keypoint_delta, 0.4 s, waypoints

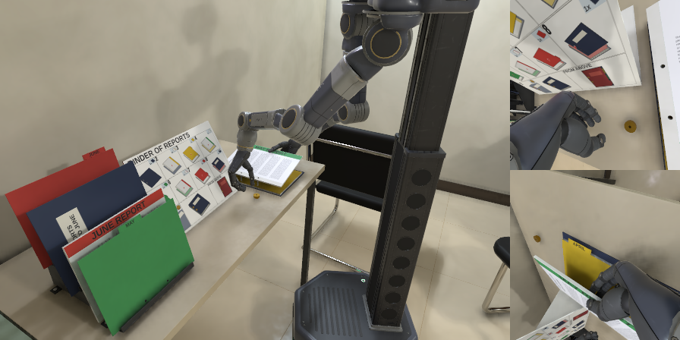R 62 660 1415, -84 -10 -54, -21 97 14, 1, tips 15 38 124, 21 56 124, 4 54 125, -13 51 121, -27 53 109. L -33 661 1139, 44 88 -19, 90 -42 13, 20, tips 15 -29 124, 21 -64 126, 4 -64 125, -12 -65 122, -28 -67 109. Base. Camera 739, 0 47 88, 100 1 0

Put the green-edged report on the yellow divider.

R500511500499503500501494498t502520492i500495498m501494498r501498499l500500500 L500500501496502499504498500t500500500i500500500m500500500l500500500 B500500500
